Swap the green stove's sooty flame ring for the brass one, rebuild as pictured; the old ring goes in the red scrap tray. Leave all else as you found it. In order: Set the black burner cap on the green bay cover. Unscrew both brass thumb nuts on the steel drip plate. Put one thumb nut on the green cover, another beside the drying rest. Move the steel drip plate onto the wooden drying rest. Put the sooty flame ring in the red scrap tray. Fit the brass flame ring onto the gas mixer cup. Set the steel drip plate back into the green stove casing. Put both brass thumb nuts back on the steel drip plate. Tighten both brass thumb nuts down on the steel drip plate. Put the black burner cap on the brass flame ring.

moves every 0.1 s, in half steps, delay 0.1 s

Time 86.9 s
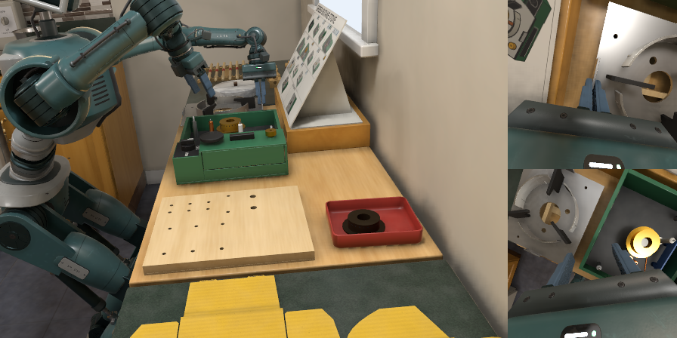C525 R455596598527592527574498433070e451530510 L499622640501594466400500496003e424566671

R430502585496420504500
R430502585496420504500
R437510578499428504500
R450526568499442504500
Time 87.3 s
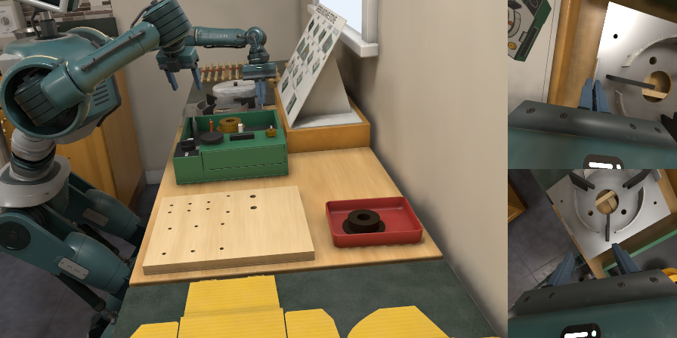C525 R442596614509594534598499478070e452536520 L499622640501594466400500496003e424566671

R468536552500460503500
R484534532500480500500
R496524513
hold
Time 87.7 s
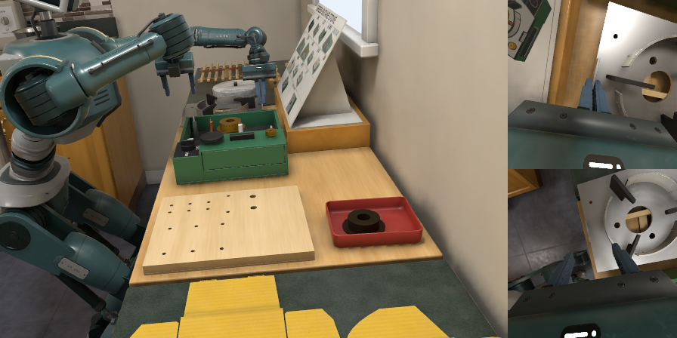C525 R436604624499594534600500503070e451545531 L499622640501594466400500496003e424566671

hold
hold
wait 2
R499514504500500500460
R495528509500500500460
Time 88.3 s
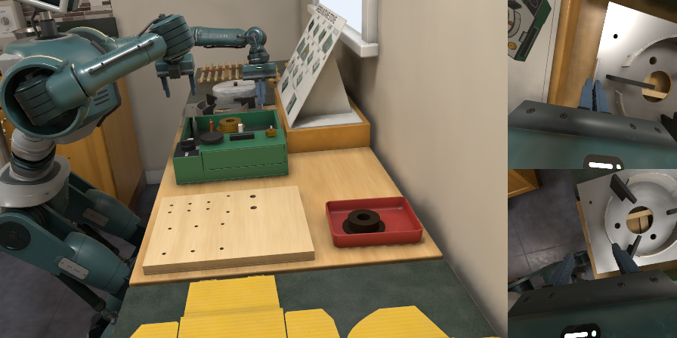C525 R436604624499594534600500503070e451546531 L499622640501594466400500496003e424566671

R492544514500500500460
R493554519500500500465
R493556519
R496550518
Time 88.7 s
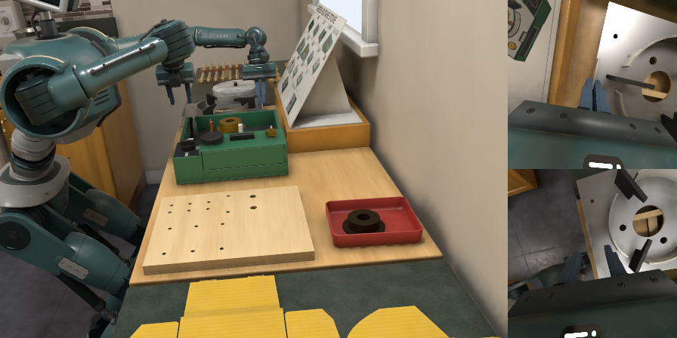C525 R434614627499594534600500503035e451551536 L499622640501594466400500496003e424566671

R500540514
R500528511
R500514506
hold
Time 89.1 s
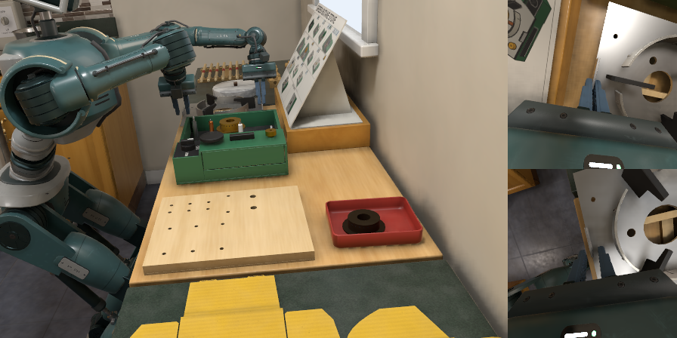C525 R434622630499594534600500503022e450555539 L499622640501594466400500496003e424566671

hold
R500500500500500500478
hold
hold
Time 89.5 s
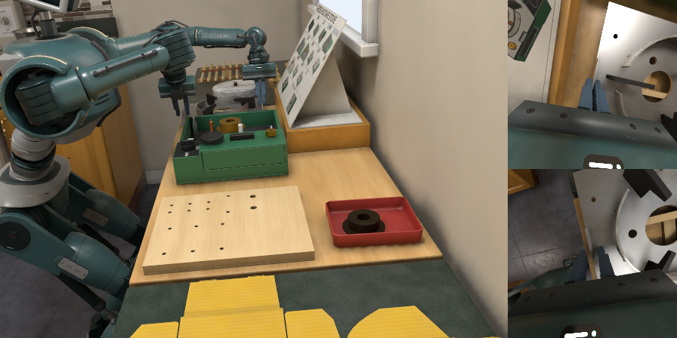C525 R434622630499594534600500503011e450555539 L499622640501594466400500496003e424566671

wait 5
R503500500
hold
hold
R503488500 L500490500
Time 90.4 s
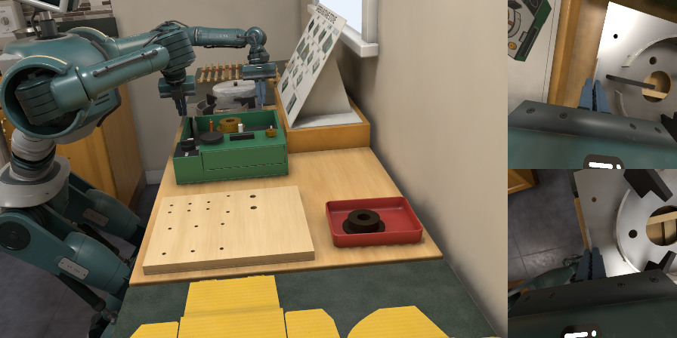C525 R434622630499594534600500503003e450555539 L499622640501594466400500496003e424566671

R503474500 L500476500
R503454500500500500500 L500452500
R503438500 L499434499
R503426500 L499422499
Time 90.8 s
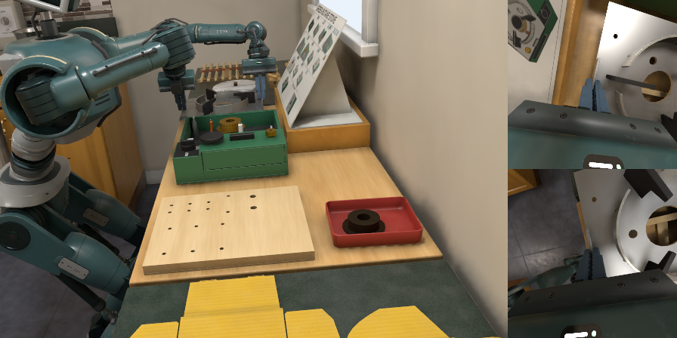C525 R434614630499594534600500504003e450551538 L499614640501594466400500496003e424563671

R504420493 L500420492
R508428471e503456467 L503426470
R511442447 L507440446
R514464427 L509462426
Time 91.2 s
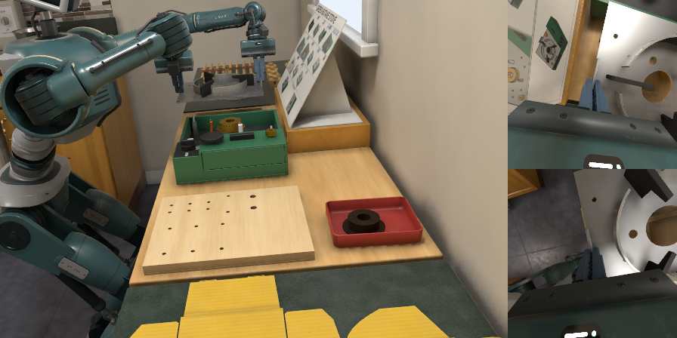C525 R435599624499594534600500504003e450543531 L500599634501594466400500496003e426557668

R516486416 L512484415
R517496412500502500500 L513494411
R516498410 L512496409
R516498410 L512496409e529490458
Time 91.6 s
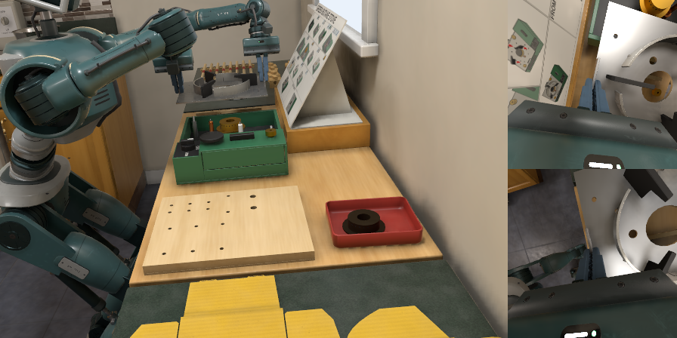C525 R438598606499594534600500504003e455541513 L503598616501594466400500495003e432556661

R517498412 L512496409e530488454
R517498412 L513496411
R514498412 L512496409
R514500412 L512498409
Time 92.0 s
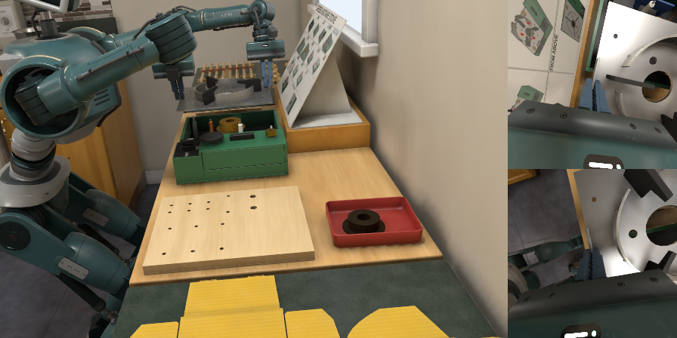C525 R441598587499594534600500504003e456542494 L505598597501594466400500496003e438554651

R514500412 L512496409
R514498412 L512496409
R516500416e476510409 L512498412
R512516435 L509514429
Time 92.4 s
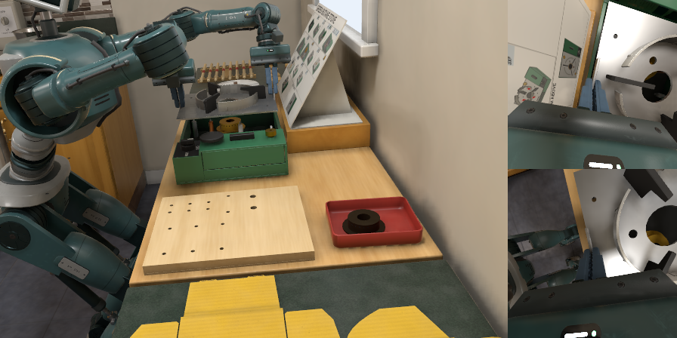C525 R444598569499594534600500503003e453544475 L508598579501594466400500496003e444554637

R509530456 L504528452
R505532477 L501530476
R503524491 L498522490
R500512500 L498510496
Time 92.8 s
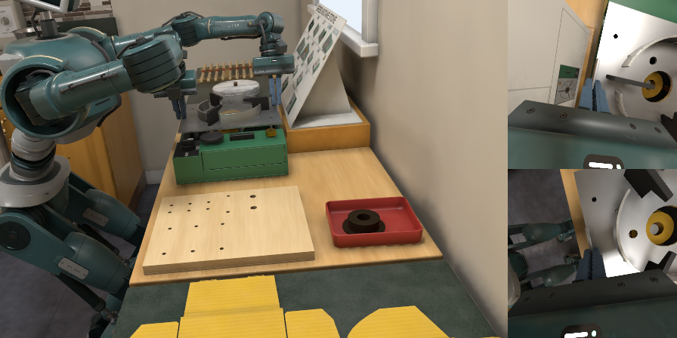C525 R445603563499594534600500503003e451548469 L509604573501594466400500496003e445557633

L499502499
hold
hold
R501506499 L496504499
R500512497 L496510499
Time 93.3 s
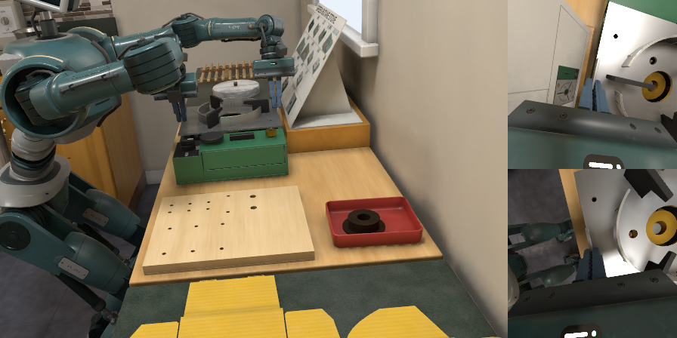C525 R445605563499594534600500503003e451549469 L509605572502594466400500496003e446558633

R501516499 L496516499
R500518500 L496516499
R500518500 L497516500
R501516501 L497514500
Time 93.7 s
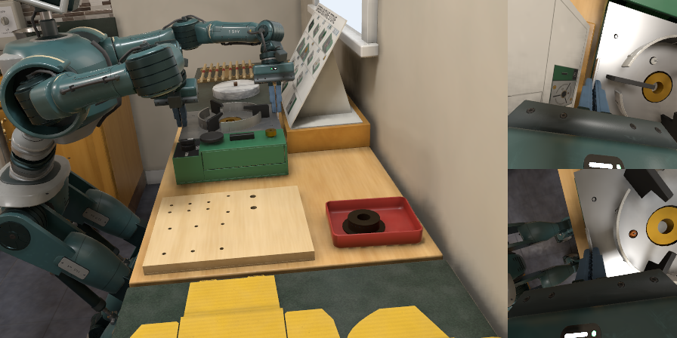C525 R445609562499594534600500503003e452551469 L509609572502594466400500496003e446560633

R501516501 L497514500
R500514500 L497512497
R500508500 L497506497
hold
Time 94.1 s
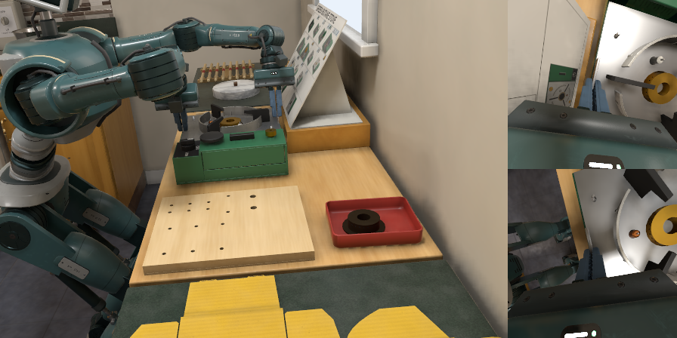C525 R445611562499594534600500503003e452552469 L509611572502594466400500496003e446561633

hold
R500506500501502501522 L497504497500500500522
hold
hold
R500502500500500500500
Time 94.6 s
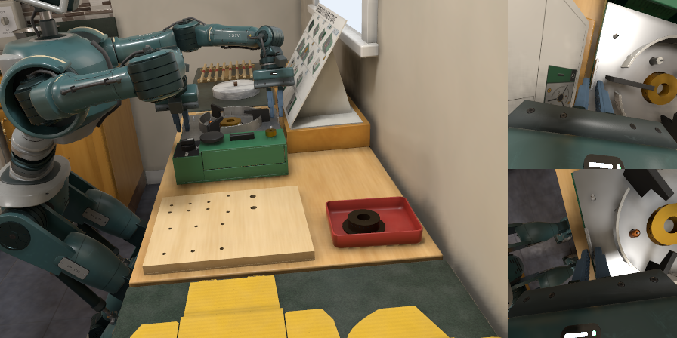C525 R445612562499594534600500502020e452553469 L509612572502594466400501496021e446561634

hold
hold
R501492496 L499494504
R501478490 L499480510
R505454480499496499500 L496456518500496500500
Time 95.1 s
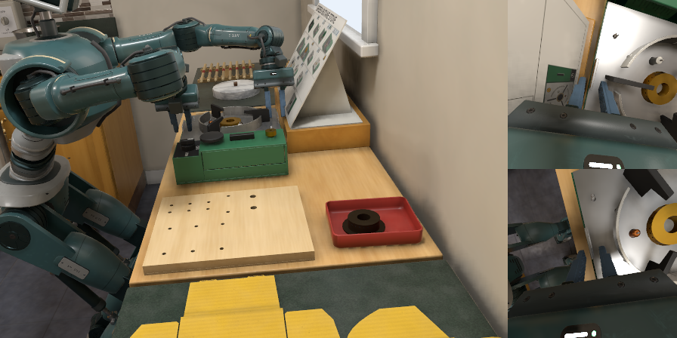C525 R445611562499594534600500502025e452552468 L509611573501594466400500496025e445560634

R515430467497488497500 L491434530501486501500
R538428456494470495500 L476434540504468504500e473448549
R569448447490444490500e484496474 L456454547506444505500e462448572
R593470445488426489500e495508487 L441478548507426507500
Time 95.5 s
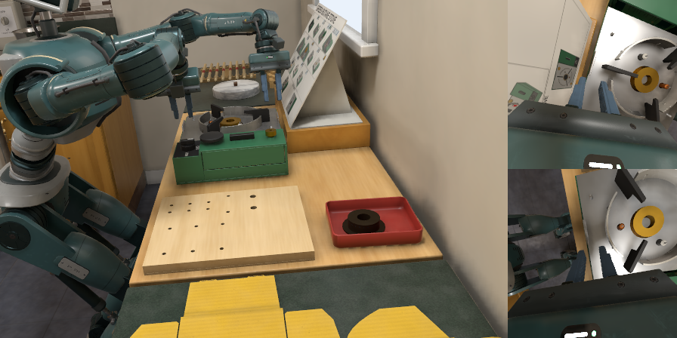C525 R451597554497595531598497519025e447549461 L505598580506595468402499479025e440551645

R602484445488418486500e504512501 L436492547509420508500
R605490445487414485500e512512514 L436500544509418508500
R607492445485414483500e515506522 L435500543509418508500
R609492446485416483500e516500529 L435502543507418510500
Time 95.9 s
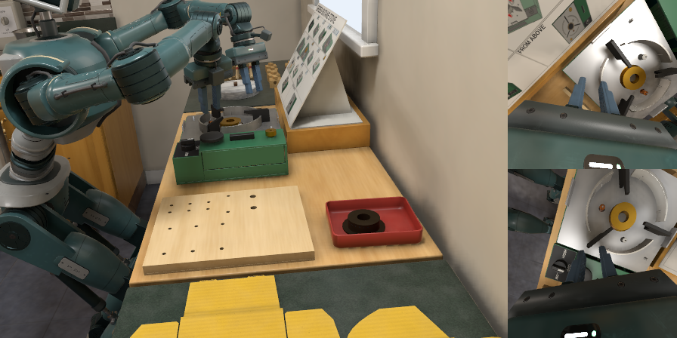C525 R473593542491598519570493571025e449551463 L491597590517597481431498428025e430542657

R609492446485416483500 L433500544507420510500
R606492446487420485500 L433500544507420510500
R599494451487424485500 L432500543505418510500
R578502461490440488500 L430500542500418511500
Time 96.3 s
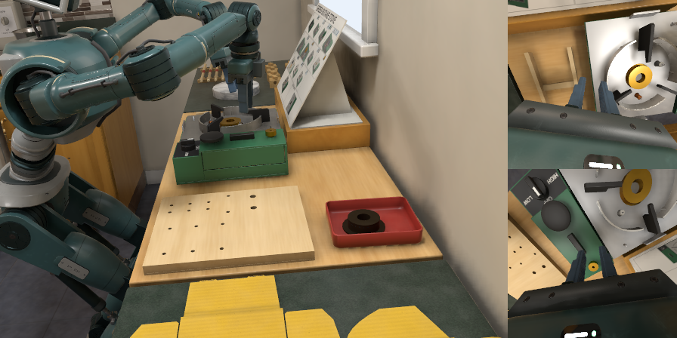C525 R495591530495600505516496599025e452551469 L477597599517598496484499401025e422536663

R548516479493464490500 L429500540496418510500
R522518491497484494500 L430500539496418510500e456488532
R507510498497494497500 L430500539495418511500e453490532
R503504500 L430500539495420511500e451496534
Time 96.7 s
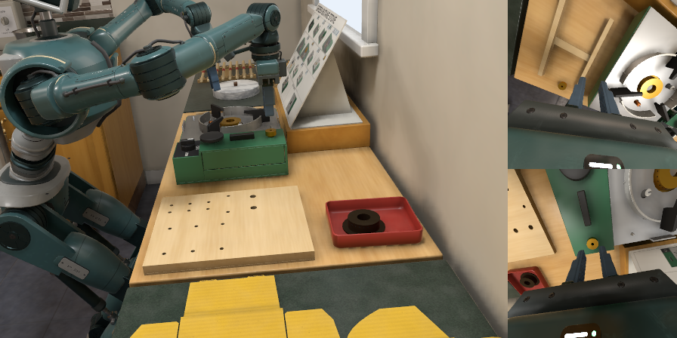C525 R504593525499600501492499600025e453552471 L462597608511599502543497410025e413534670

L430502539496420510500e449500534
L432512534496420510500e450508535
L434532534495424509500e452520537
L450554527496442507500
